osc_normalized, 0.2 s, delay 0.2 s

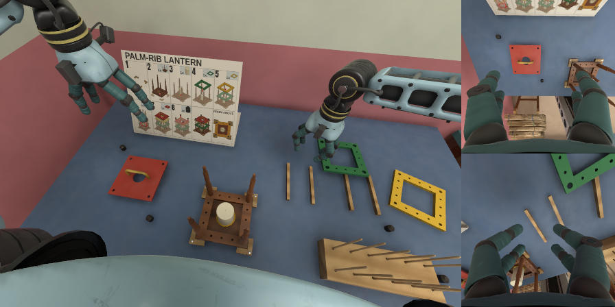R 468 -164 149, -7 3 -100, -48 -88 1, 45, tips 19 -30 131, 19 31 131, -19 30 131, -19 -30 131. L 381 310 316, 0 0 -100, 0 -100 0, 112, tips 19 66 131, 19 -66 131, -19 -66 131, -19 66 131. Base. Camera 123 13 597, 54 9 -84, 17 -98 0

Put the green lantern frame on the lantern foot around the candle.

[0.160, -0.174, -0.124, 0.003, 0.025, 0.215, 0.19, 0.000, 0.000, 0.000, 0.000, 0.000, 0.000, 0.000, 0.000, 0.000, 0.000, 0.000, 0.000, 0.000, -0.002, 0.001, 0.000, 0.000, 0.000, -1.00, 0.000, 0.000, 0.000, 0.000, 0.000, 0.000, 0.000, 0.000, 0.000, 0.000, 0.000, 0.000, 0.000, 0.000, 0.000]
